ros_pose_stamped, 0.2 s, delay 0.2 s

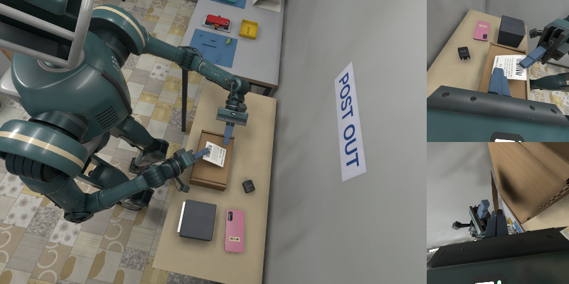R 420 -8 114, 65 72 -25, -34 -1 -94, 0. L 487 46 131, 3 -82 -57, -100 -3 0, 0. Base. Camera 419 -342 862, 3 45 -89, 97 20 13
right_pose: {position: {x: 0.4204, y: -0.0085, z: 0.1142}, orientation: {x: -0.696, y: 0.373, z: -0.150, w: 0.595}}
right_gripper: {position: 0.0003}
left_pose: {position: {x: 0.4874, y: 0.0458, z: 0.1307}, orientation: {x: 0.637, y: -0.617, z: 0.334, w: 0.319}}
left_gripper: {position: 0.0000}
base: {forward: 0.0000, left: 0.0000, turn_left: 0.000}

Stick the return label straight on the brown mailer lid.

right_pose: {position: {x: 0.4196, y: -0.0071, z: 0.0873}, orientation: {x: -0.696, y: 0.373, z: -0.150, w: 0.595}}
right_gripper: {position: 0.0000}
left_pose: {position: {x: 0.4880, y: 0.0056, z: 0.0891}, orientation: {x: 0.632, y: -0.622, z: 0.331, w: 0.323}}
left_gripper: {position: 0.0002}
base: {forward: 0.0001, left: 0.0000, turn_left: 0.000}
